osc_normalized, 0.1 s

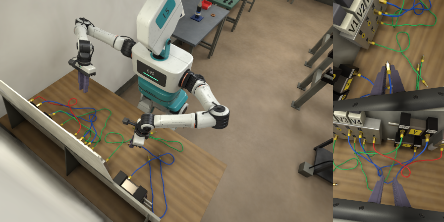R 401 -299 240, 35 0 -94, 0 -100 0, 26. L 480 129 174, 16 -28 -95, -87 -49 0, 15. Base. Camera 767 444 1095, -51 -26 -82, -56 83 9

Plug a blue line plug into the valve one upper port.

[0.000, 0.000, 0.000, 0.000, 0.000, 0.000, 0.60, 0.047, -0.069, 0.020, -0.005, -0.003, 0.212, 1.00, 0.000, 0.000, 0.000]
